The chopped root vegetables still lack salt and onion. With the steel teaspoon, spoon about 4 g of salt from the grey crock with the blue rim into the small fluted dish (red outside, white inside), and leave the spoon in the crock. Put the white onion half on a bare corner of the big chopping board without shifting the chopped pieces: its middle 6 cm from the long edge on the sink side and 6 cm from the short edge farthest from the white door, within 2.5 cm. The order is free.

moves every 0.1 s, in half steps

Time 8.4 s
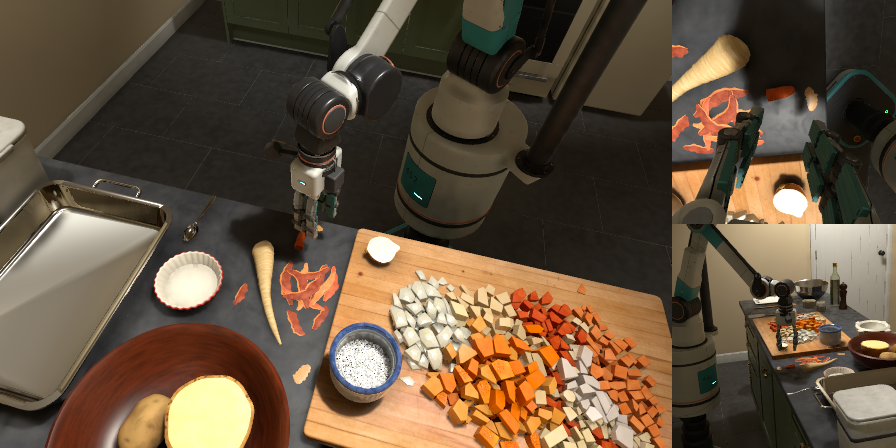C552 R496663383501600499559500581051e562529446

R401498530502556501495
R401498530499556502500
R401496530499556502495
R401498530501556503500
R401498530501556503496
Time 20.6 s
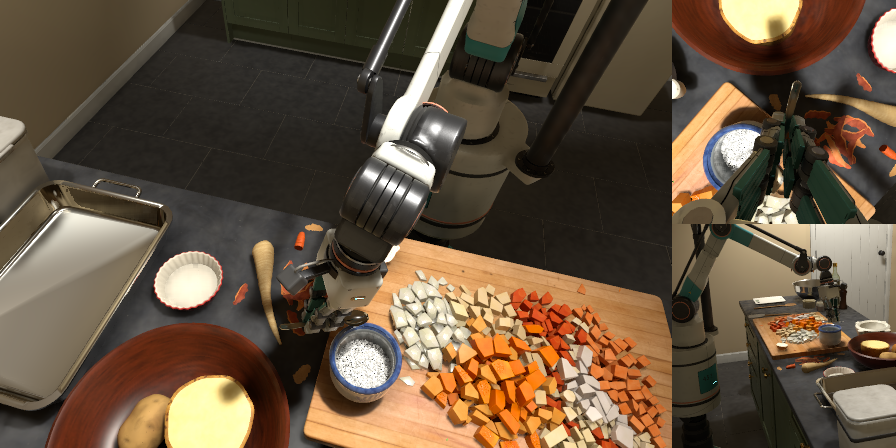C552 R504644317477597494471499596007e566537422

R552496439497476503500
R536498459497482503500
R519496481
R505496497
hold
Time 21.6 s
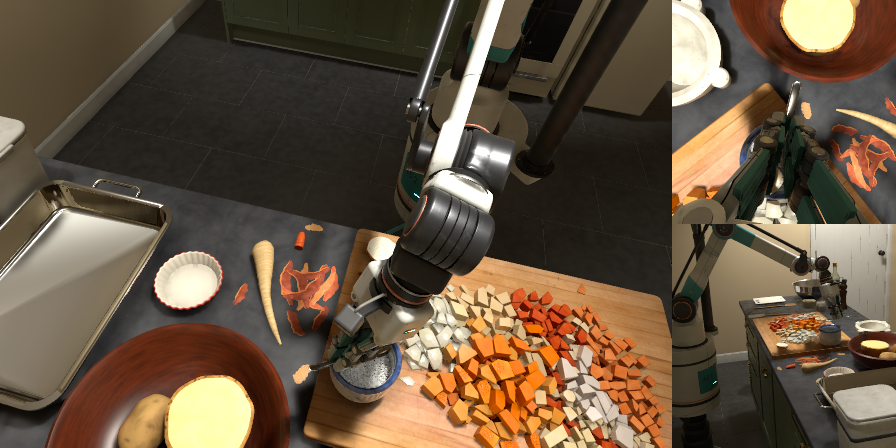C552 R513646307466593484458500591007e571537420

R504506508484500533500
R504506508483500535500
R503506509485500535500
R503506509486500533500
R504510508486500531500
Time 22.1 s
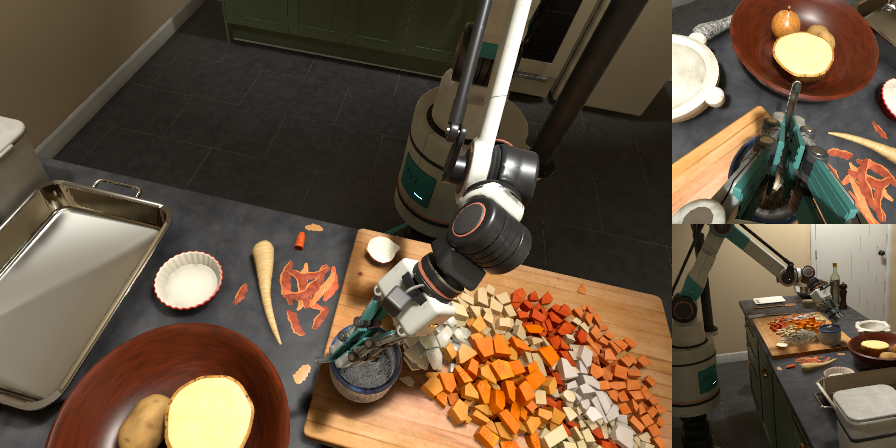C552 R514648309439574471457500590007e576536420

R506516508486500531500
R510522507487500527500
R512528508489500522500
R512532508493502515500
R510532509
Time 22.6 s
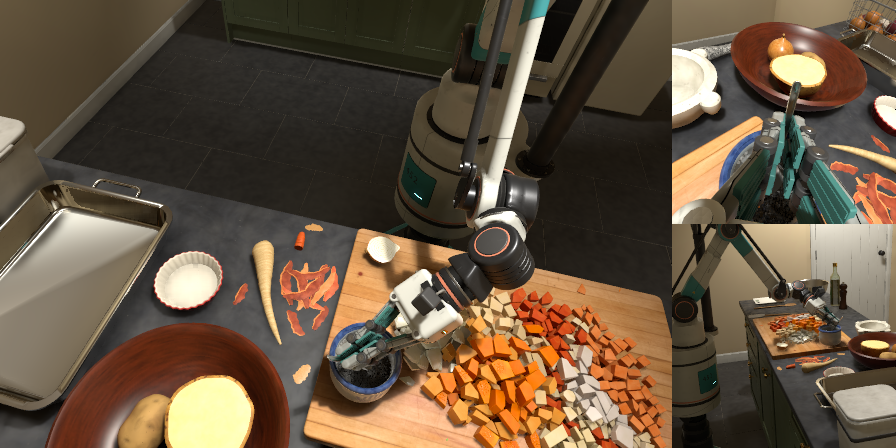C552 R516656310424554464457500590007e578542411

R510526507502500492500
R510520507508500481500
R510512509511500476500
R509506505512500474500
R501496503513500471500
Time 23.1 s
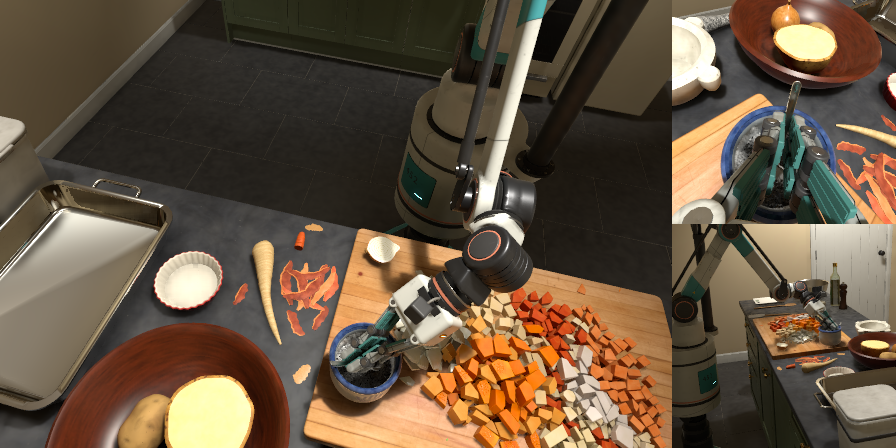C552 R518661311433567469458500591007e577541412

R492488500514500469500
R488482498514500469500
R487480496514500469500
R485482495514500469500
R485486495514500469500
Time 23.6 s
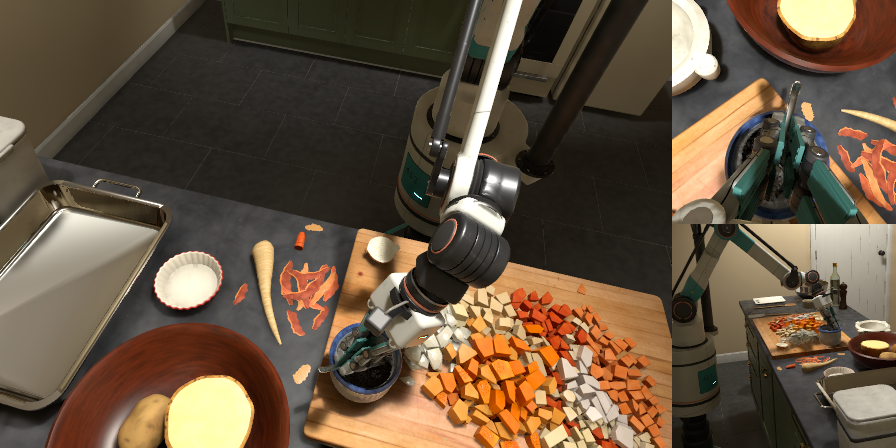C552 R515658310456588480458499591007e572539416

R487488496514500469500
R487486496514500469500
R487484496514500467500
R482482499514500469500
R461482511510500476500
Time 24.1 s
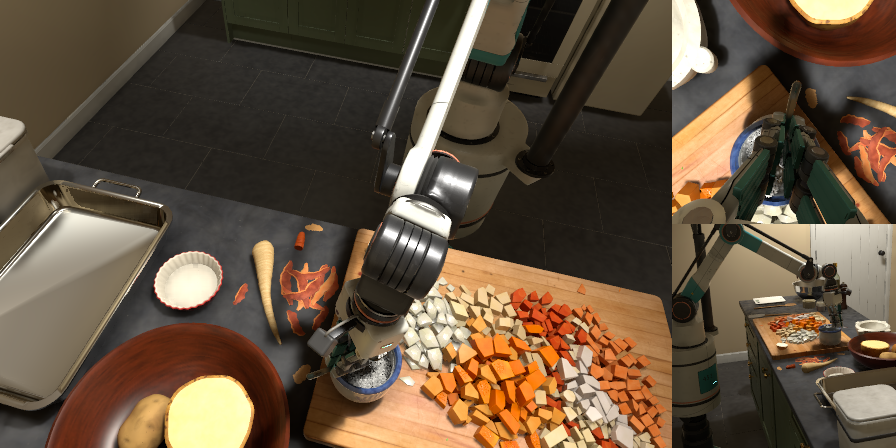C552 R511655308485599494458499591007e564544412

R440482523507500483500
R426484536
R421488540501500496500
R416494543
R411498544500498500500
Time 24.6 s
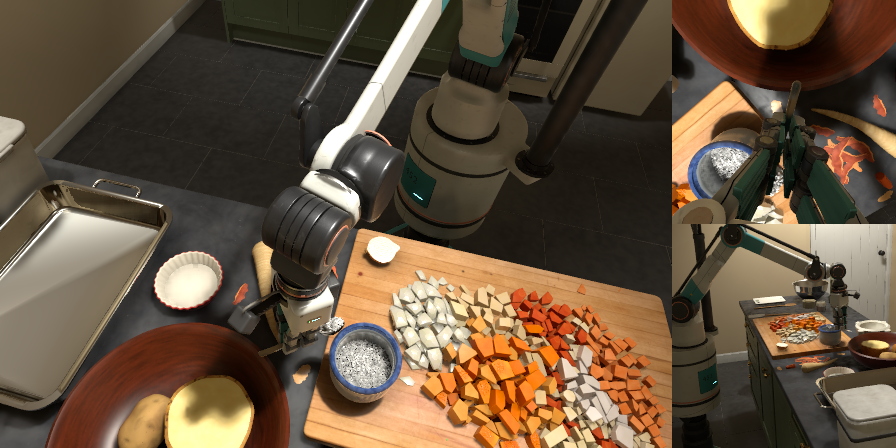C552 R491652317494600497458500591007e554546414

R409502545
R406502546
R406502548502498501500
R406504548
R404504546500498500500
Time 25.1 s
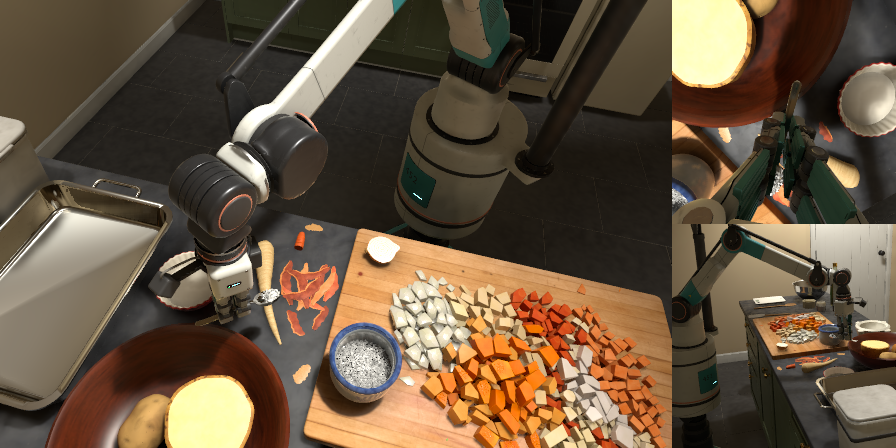C552 R465654329495600498456500590007e542551417

R406502546
R406502546499498502500
R406504546
R413508544498498506500
R422514543495498511500
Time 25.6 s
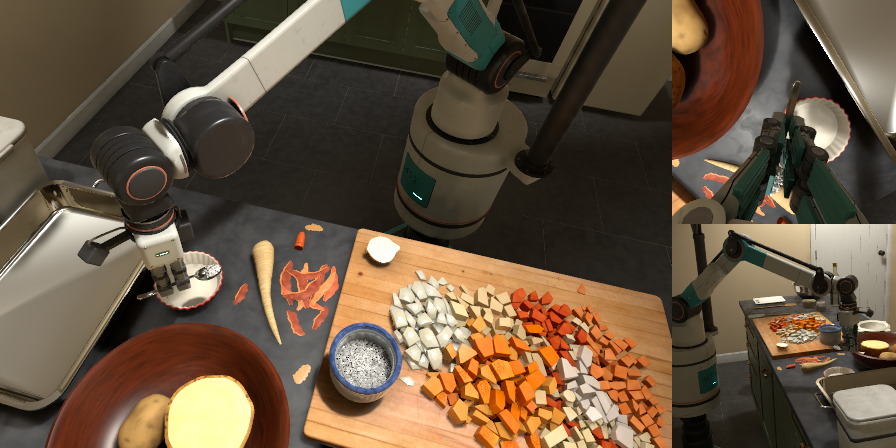C552 R439656341494600497454500589007e530558419

R434522538492500519500
R446526532489500524500
R464524522489500524500
R478516516490500518500
R491508510495500509500
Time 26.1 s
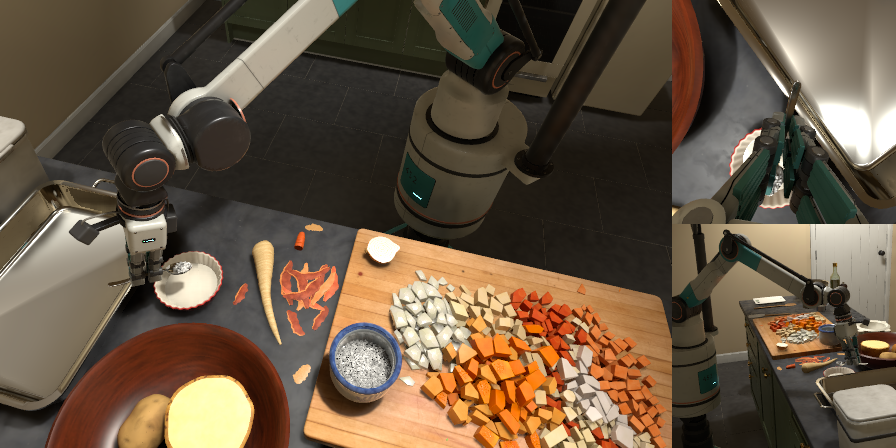C552 R425663348477596488454500589007e528556424

R499500504
hold
hold
hold
hold
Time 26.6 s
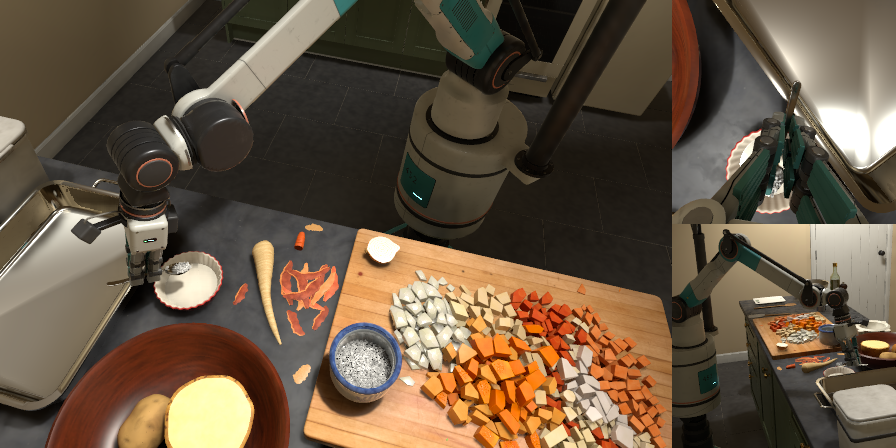C552 R425663348476596487454500589007e528556424

R503500503495500511500
R505504504489500522500
R509504505485500529500
R511504505484500531500
R511504505484500533500
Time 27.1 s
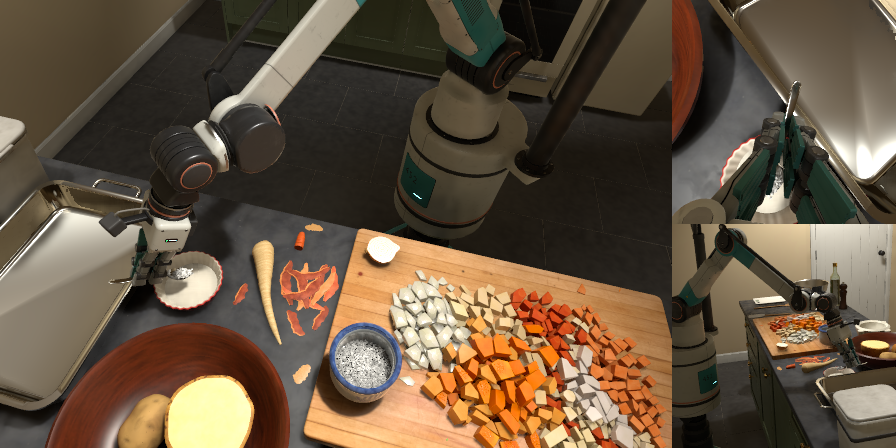C552 R426665348457588478454500589007e533550426

R509504505484500533500
R508502507484500531500
R506498506485500527500
R506494506487500523500
R509492505489500522500
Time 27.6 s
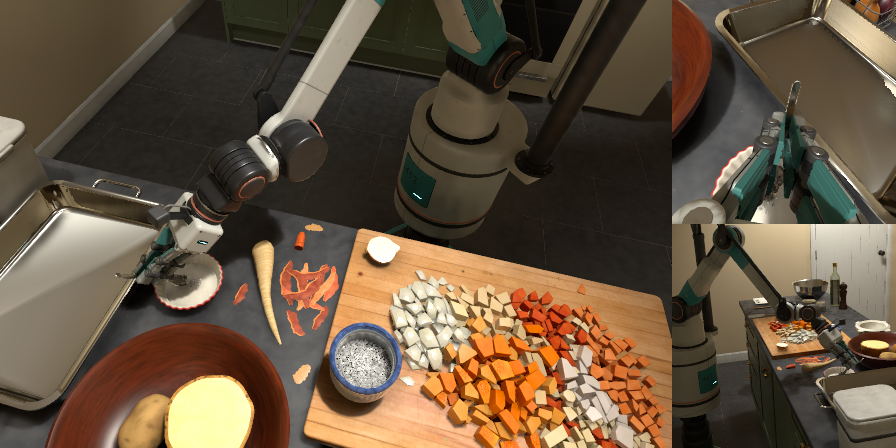C552 R428666349435568466454500589007e536548427

R509490505489500522500
R507490504487500521500
R506492506488500519500
R506492506491500516500
R503494505495500511500
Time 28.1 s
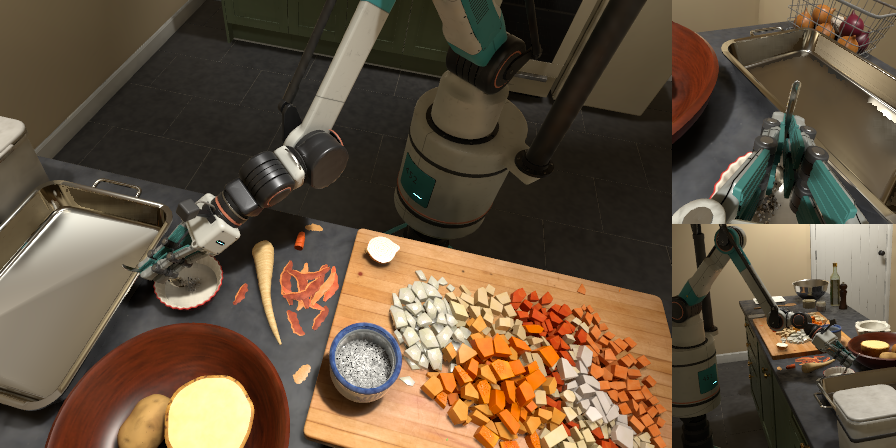C552 R430664350424551460454500589007e536549425

R501496503499500504500
hold
hold
R501496504
hold
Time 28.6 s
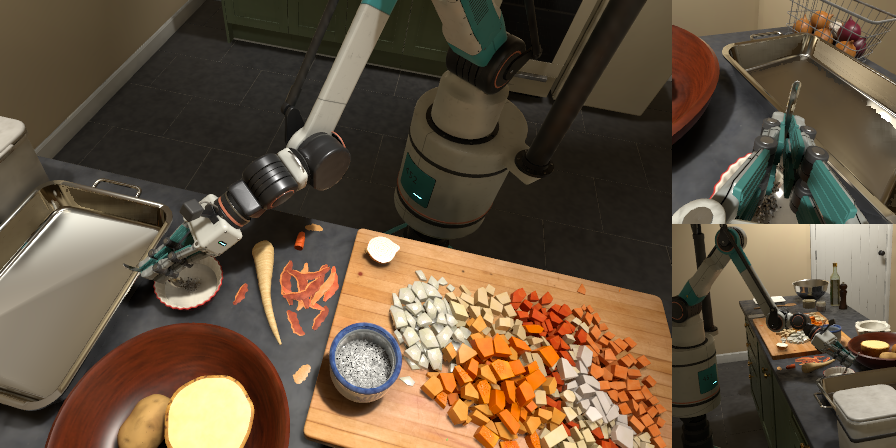C552 R430664350423550460454500589007e536550425

hold
R498496506
hold
hold
hold
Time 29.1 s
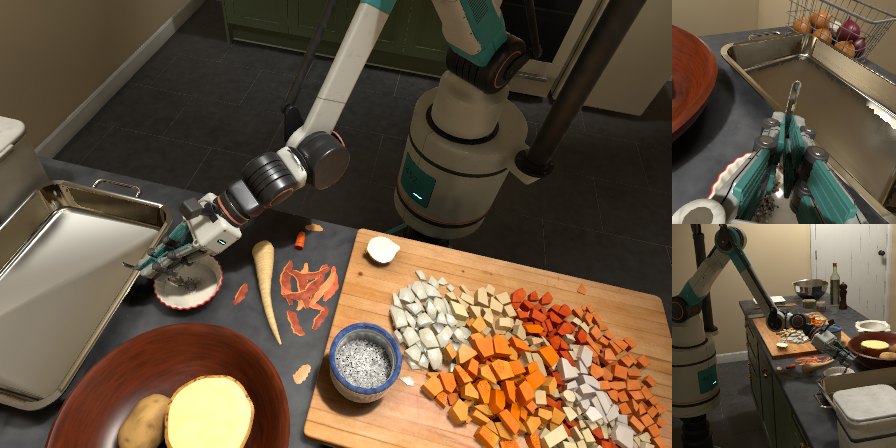C552 R430664350423550460454500589007e535550425

R498494499505500491500
R492490498510500482500
R489488496511500476500
R489488496513500473500
R489486495515500471500
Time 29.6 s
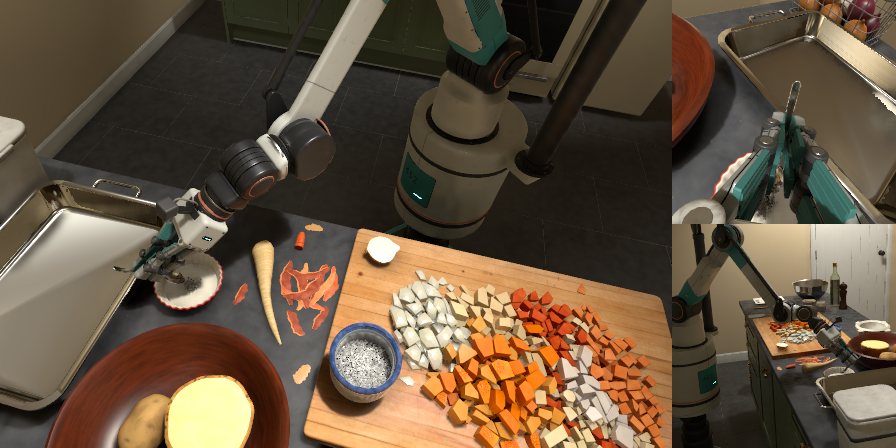C552 R428662349433566465454500589007e537547428

R489484495516500469500
R496486492515500471500
R505490491515500471500
R514492488513500471500
R519492487513500471500
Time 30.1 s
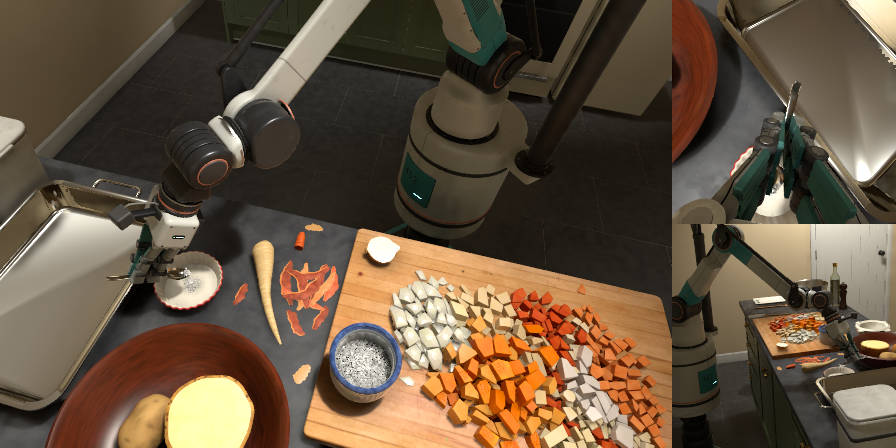C552 R428660346455586477454500589007e536548427

R519492485515500471500
R519492485515500471500
R519492485515500471500
R519492487515500471500
R516494488512500474500
